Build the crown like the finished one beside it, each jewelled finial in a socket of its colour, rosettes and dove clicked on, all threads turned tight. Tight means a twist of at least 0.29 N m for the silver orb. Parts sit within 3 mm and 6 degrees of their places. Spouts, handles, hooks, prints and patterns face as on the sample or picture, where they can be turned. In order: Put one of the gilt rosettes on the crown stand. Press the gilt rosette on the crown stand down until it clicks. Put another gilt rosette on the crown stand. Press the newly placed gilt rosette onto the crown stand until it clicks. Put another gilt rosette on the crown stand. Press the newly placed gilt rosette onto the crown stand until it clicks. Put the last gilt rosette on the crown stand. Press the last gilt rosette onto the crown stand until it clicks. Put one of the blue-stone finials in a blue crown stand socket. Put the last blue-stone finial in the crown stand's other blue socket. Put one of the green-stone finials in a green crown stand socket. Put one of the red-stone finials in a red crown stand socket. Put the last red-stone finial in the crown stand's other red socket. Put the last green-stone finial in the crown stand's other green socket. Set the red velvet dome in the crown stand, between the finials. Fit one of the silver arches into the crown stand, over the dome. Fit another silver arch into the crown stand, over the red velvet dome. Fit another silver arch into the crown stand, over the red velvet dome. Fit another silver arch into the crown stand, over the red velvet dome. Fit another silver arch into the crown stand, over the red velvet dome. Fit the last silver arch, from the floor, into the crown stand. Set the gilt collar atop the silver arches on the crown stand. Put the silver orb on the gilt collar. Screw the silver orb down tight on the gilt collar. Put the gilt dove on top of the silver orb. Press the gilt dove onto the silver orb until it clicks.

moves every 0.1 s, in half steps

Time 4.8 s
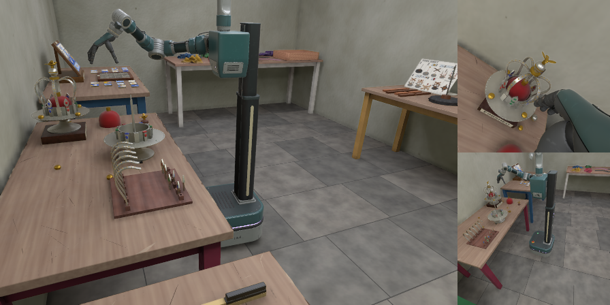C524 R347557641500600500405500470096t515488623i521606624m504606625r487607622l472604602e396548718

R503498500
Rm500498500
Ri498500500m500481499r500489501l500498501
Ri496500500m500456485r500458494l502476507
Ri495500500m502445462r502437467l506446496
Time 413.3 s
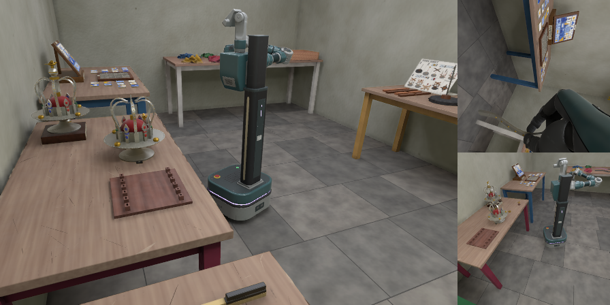C524 R495575882490559580401501487000t515538624i516553625m507545563r490543556l478541551e602565844

B482508564
B484507559
B486506553
B487506548
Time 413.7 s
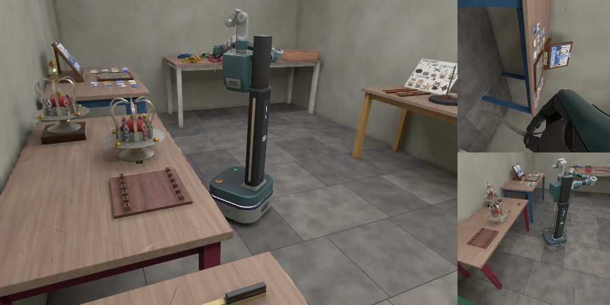C524 R473575866475558577405501469000t515538624i516553625m507545563r490543556l478541551e586565849

B489505541
B491504534
B493503527
B495503521
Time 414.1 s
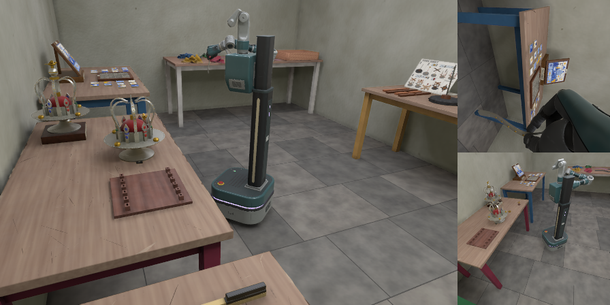C524 R462575856467558574409501459000t515538624i516553625m507545563r490543556l478541551e576565851

B497502513
B498501506
B500501504
B501503509
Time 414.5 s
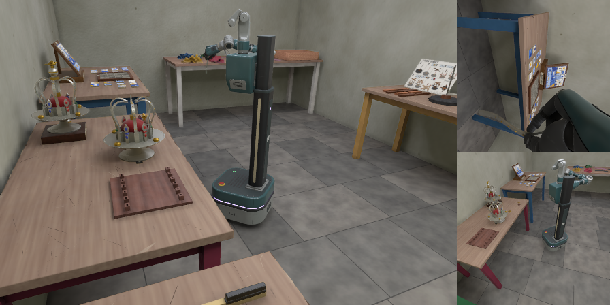C524 R459575853465558573410500456000t515538624i516553625m507545563r490543556l478541551e573565851

B502505517
B502507525
B502509532
B503511539
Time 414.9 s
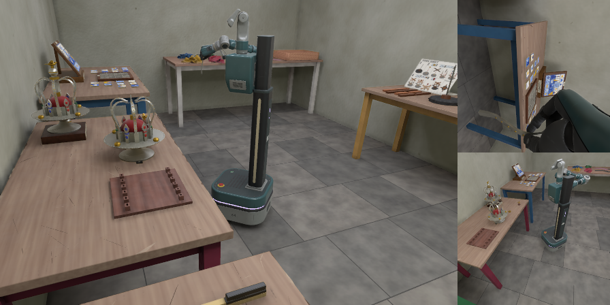C524 R449575845460559570413500450000t515538624i516553625m507545563r490543556l478541551e563565851

B504513545
B504515551
B504517557
B505518562
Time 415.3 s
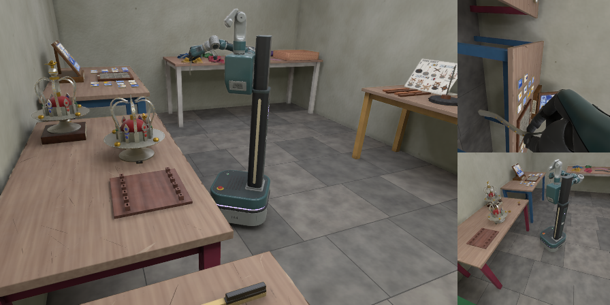C524 R432575829451559565421500439000t515538624i516553625m507545563r490543556l478541551e540565849

B505519567
B505520571
B505522575
B506523578
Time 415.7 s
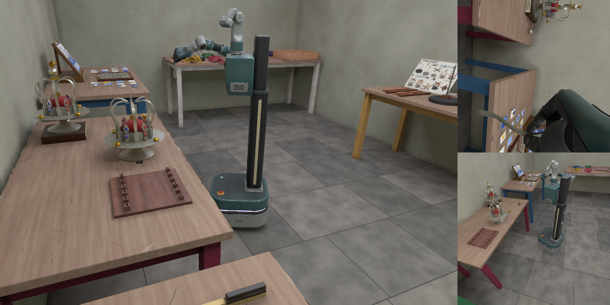C524 R405575794437559551437500422000t515538624i516553625m507545563r490543556l478541551e509565840

B506523580
B506523582
B506524583
B506524583
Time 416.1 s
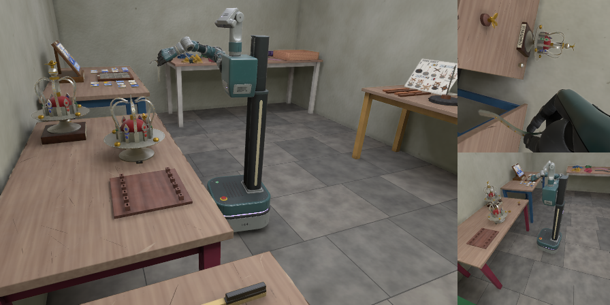C524 R388575751426559534458500409000t515538624i516553625m507545563r490543556l478541551e477565822

B505524583
B505524582
B506524580
B506522578
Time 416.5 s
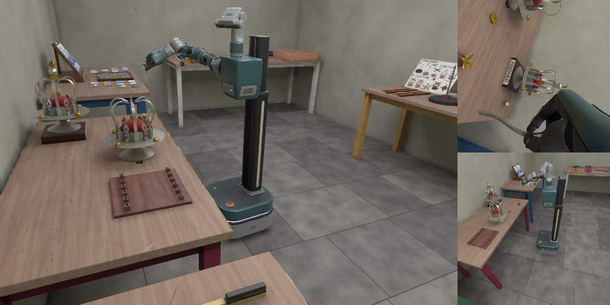C524 R381575706420559515482501402000t515538624i516553625m507545563r490543556l478541551e450565797

B505521575
B505520572
B505520567
B505518563
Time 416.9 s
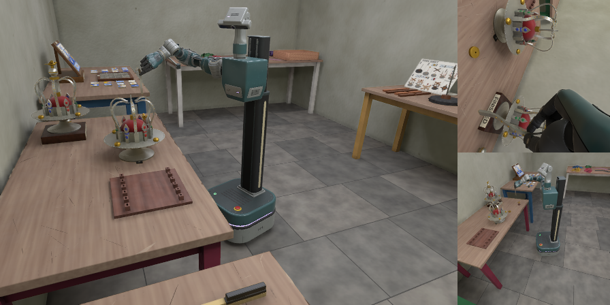C524 R385575665419559497504501400000t515538624i516553625m507545563r490543556l478541551e432565769

B505517558
B504515552
B504513546
B503511539
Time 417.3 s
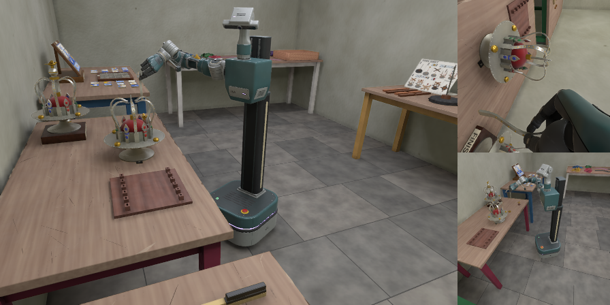C524 R393575636421559484520501402000t515538624i516553625m507545563r490543556l478541551e423565746

B503509533
B502507526
B501505519
B501503511
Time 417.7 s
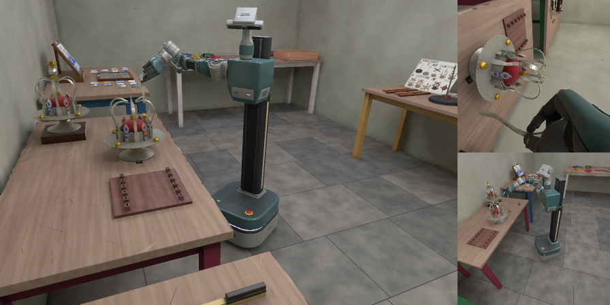C524 R399575623422559478528501404000t515538624i516553625m507545563r490543556l478541551e420565735

hold
hold
hold
hold
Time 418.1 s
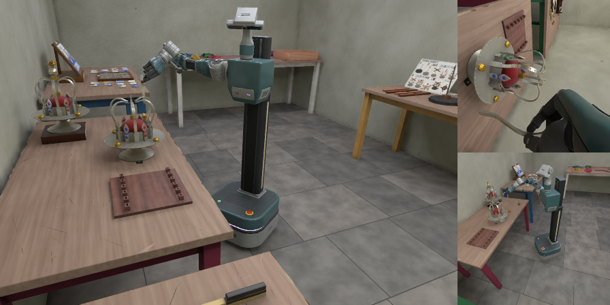C524 R400575621422559477529500404000t515538624i516553625m507545563r490543556l478541551e419565734

hold
R496502483498498500500
R485508467494496500500
R476514453492494500500
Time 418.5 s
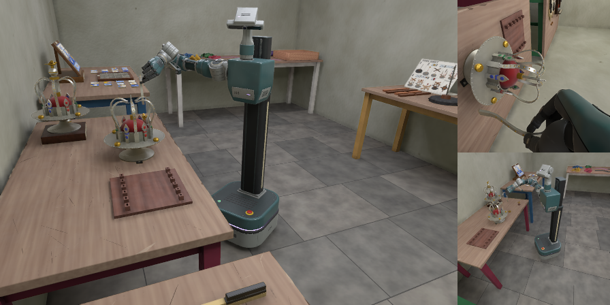C524 R398576618423558474531498405000t515538624i516553625m507545563r490543556l478541551e417567731

R474514445490492501500
R474514438490490501500
R476516438490492501500
R484516438492494500500
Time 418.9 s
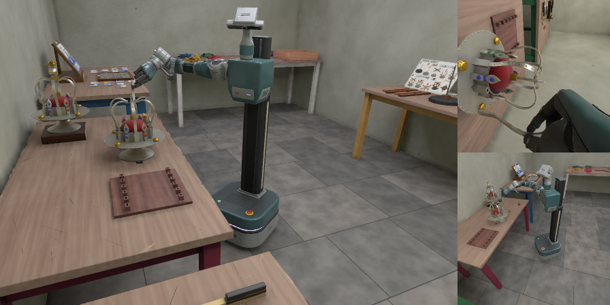C524 R392580604425556466536492407000t515538624i516553625m507545563r490543556l478541551e412572722

R496516441494494500500
R506514449496496501500
R513514455
R516512465498500500500
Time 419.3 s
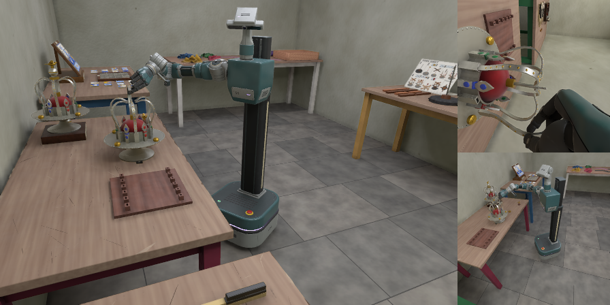C524 R392584592426556462539489408000t515538624i516553625m507545563r490543556l478541551e408579711

R514508474
R510504483
R506502490
R505500497
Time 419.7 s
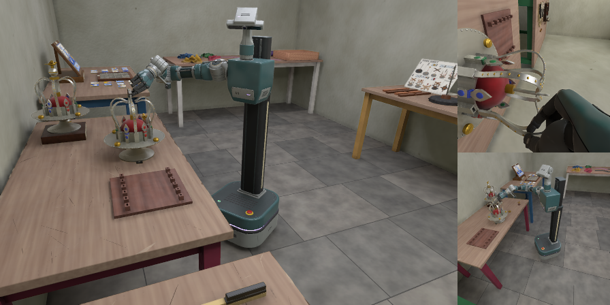C524 R393585588426555462539489409000t515538624i516553625m507545563r490543556l478541551e407582706

hold
hold
hold
hold
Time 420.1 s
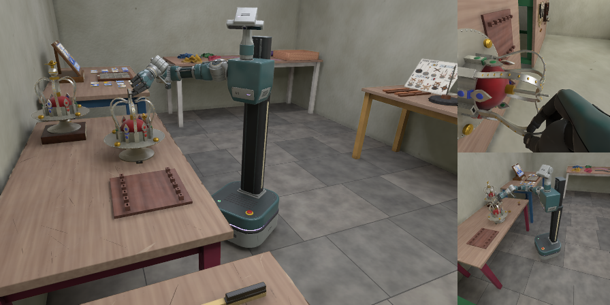C524 R394585588426555462539489409000t515538624i516553625m507545563r490543556l478541551e407582706

hold
R505498503
hold
hold
hold
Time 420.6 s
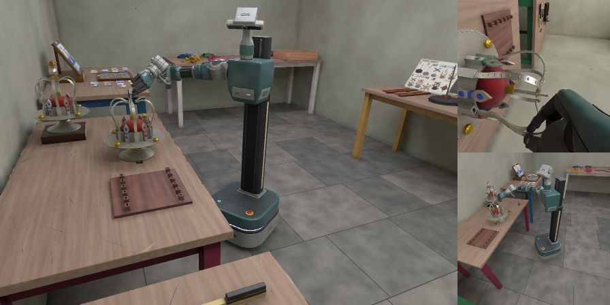C524 R394585588426555462539489409000t515538624i516553625m507545563r490543556l478541551e407582706

R502502500
R501506498
R501508498
R503508497
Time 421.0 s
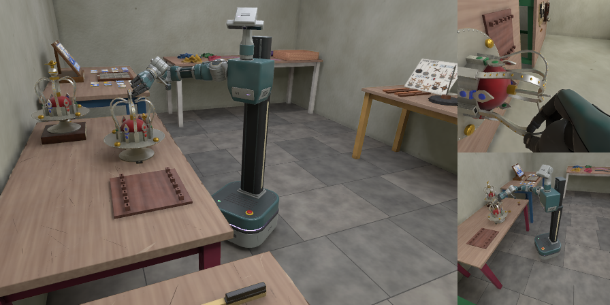C524 R393587588426555462539489409000t515538624i516553625m507545563r490543556l478541551e407582706

hold
hold
hold
R502500500
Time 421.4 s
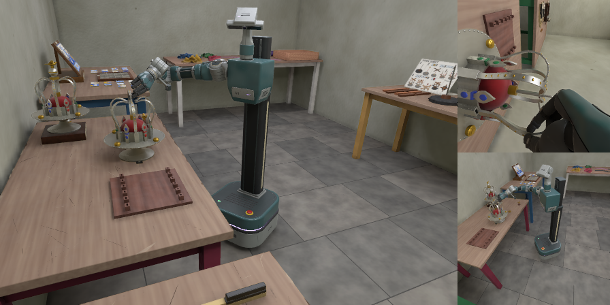C524 R394587587426555462539489409000t515538624i516553625m507545563r490543556l478541551e407582706

R502502500
hold
R504502501
R504504501
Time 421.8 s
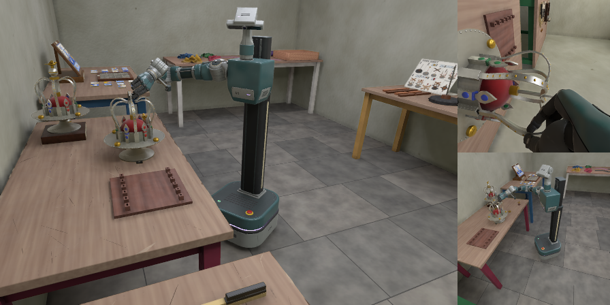C524 R394588587426555462539489409000t515538624i516553625m507545563r490543556l478541551e407583706

R502504501
R502502501
R504502501
R504502499
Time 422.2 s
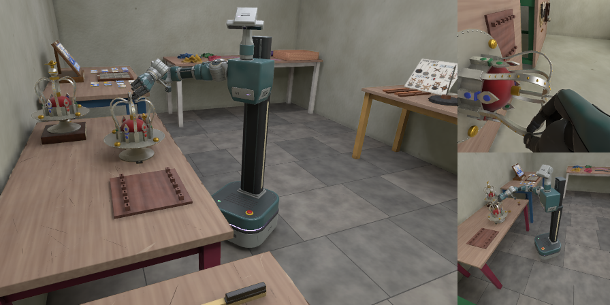C524 R394589587426555462539488409000t515538624i516553625m507545563r490543556l478541551e408583706

R502504500
hold
R502496501
hold
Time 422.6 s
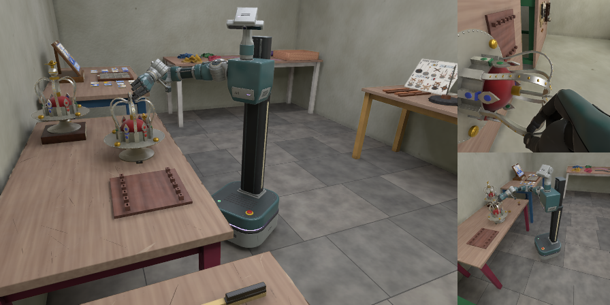C524 R394589587426555462539489408000t515538624i516553625m507545563r490543556l478541551e408583706

hold
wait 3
R504502501t502511497i502488495
R504508499t503519493i504480491m500500501r500499501
R504512499t504523491i505476488
